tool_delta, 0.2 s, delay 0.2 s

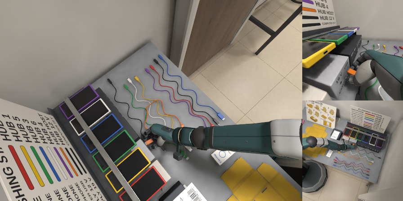R -46 688 38, -54 72 -43, -62 0 79, 9, tips 16 30 124, 16 64 125, 7 43 68. Base. Camera 719, -5 95 31, 100 5 0

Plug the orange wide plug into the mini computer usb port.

R497498494500500500502t500499500i500501500m500499504
